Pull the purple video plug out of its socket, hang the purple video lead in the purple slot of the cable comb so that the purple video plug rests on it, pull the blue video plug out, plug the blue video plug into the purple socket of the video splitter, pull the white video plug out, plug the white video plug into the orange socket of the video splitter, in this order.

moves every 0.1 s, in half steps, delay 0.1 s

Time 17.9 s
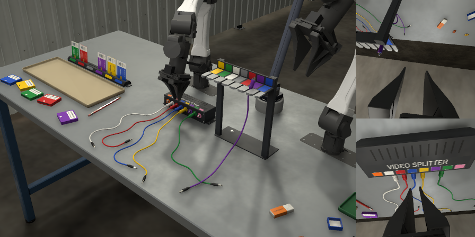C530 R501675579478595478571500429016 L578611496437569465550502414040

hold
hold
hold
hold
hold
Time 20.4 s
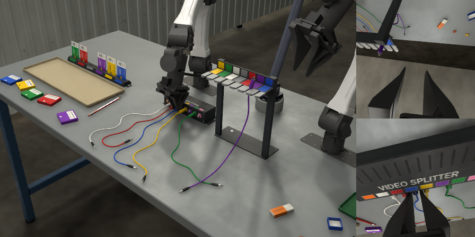C530 R501686579481596481562497422016 L578611496437569465550502413040

hold
hold
R502512502501504496484
hold
hold
hold
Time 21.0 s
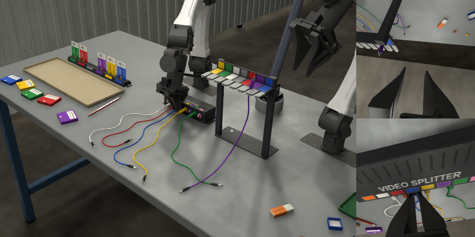C530 R501686580481596481562497422010 L578611496437569465550502413040

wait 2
R455478435474504517500
R410444376450506534500
R381416341432510547500
R359390314418512558500
R335362288405516569500
R328348282398516574500
R375398342429510552500
R446458427471500520500
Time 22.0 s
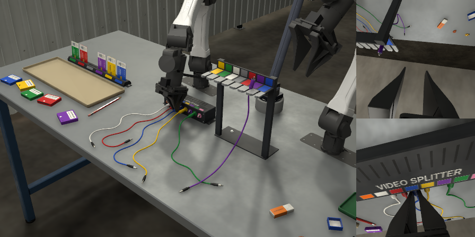C530 R498686575477594476561494421010 L578611496437569465550502413040

R535524545521492486500
R582574610550490468500
R577570607548490469500
R559546576
hold
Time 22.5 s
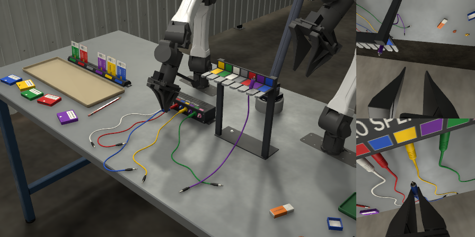C530 R492681568470589466561491421010 L578611496437569465550502413040

R522512521510496492500
hold
hold
R510500512510496492500
R508490512515496487500
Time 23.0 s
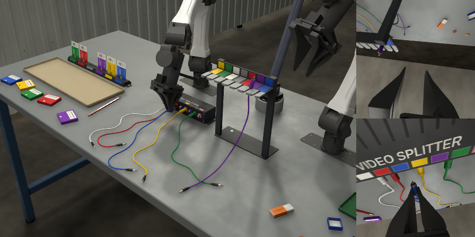C530 R495683572474592471561493421010 L578611496437569465550502413040

R521480498520498484500
R533472479520500482500
R543478460514502491500
R553496456509504498500
R548528467506504501500
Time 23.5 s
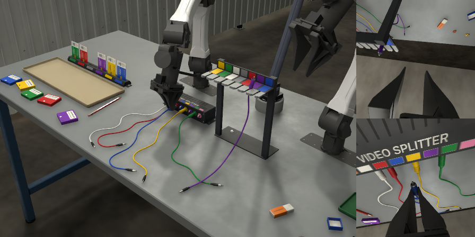C530 R497680570479595477562495422010 L578611496437569465550502413040

R533552481502504502500
R515546495499506504500
R509534504495506505500
R512520511
R512506509495502505500
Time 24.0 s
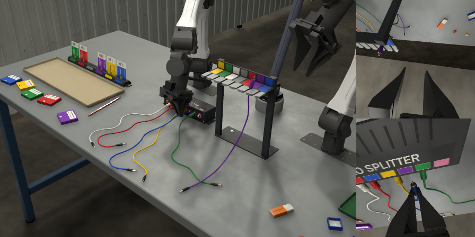C530 R504685567479596479562496422010 L578611496437569465550502413040

hold
hold
hold
hold
hold
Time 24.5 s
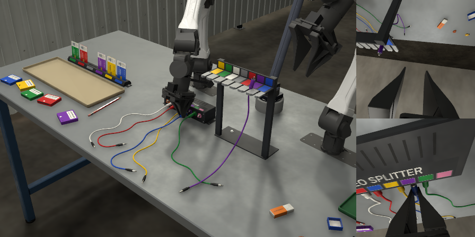C530 R505686568479595479563497422010 L578611496437569465550502413040

R507498506500502498500
R514498511504502493500
R519500518506502489500
R521502525509502488500
R526504532513502487500
R527506535515502487500
R525504534
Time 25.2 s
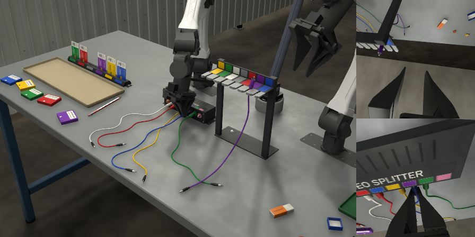C530 R506686570481596481563497422010 L578611496437569465550502413040

R524504530513502488500
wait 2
R536506553519498488500
R552508581528496484500
R573508614542496474500
R592508649554494467500
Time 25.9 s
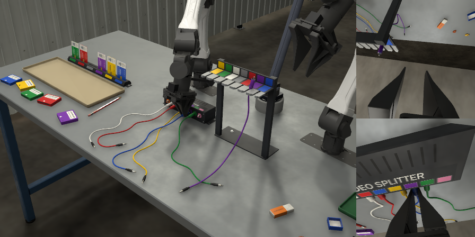C530 R507686571482597483562498422010 L578611496437569465550502413040

R610504682569494458500
R629498714583494447500
R647488747600494436500
R662480771612494428500
R660478768
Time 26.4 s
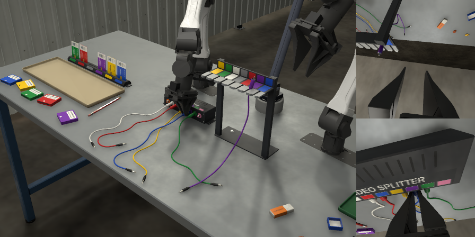C530 R508686573480597484563499422010 L578611496437569465550502413040

R651482748603496430500
R615492677573496448500
R571502597540496468500
R519490514506500491500
R475480454480504508500
R479484465484502507500
R490492490495502503500
R498494498498500502500
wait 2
R500494500500500500510
R500494500500500500507
R500492500
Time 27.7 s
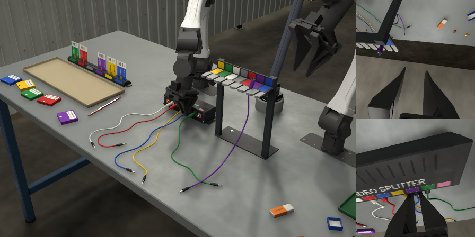C530 R508686572481596481562497422019 L578611496437569465550502413040

R499474504502502500500
R498454510503502503500
R486430515503498505500
R471416520501494506500
R456430544499490504500
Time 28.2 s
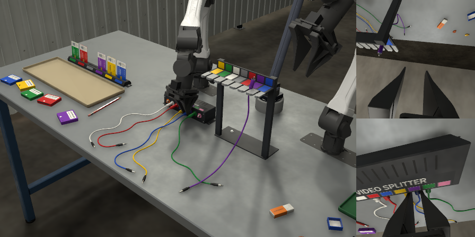C530 R508684573481597483562499422017 L578611496437569465550502413040

R444458570498488500500
R431482581498490498500
R432498579497490497500
R446506568498492498500
R463504547498494500500
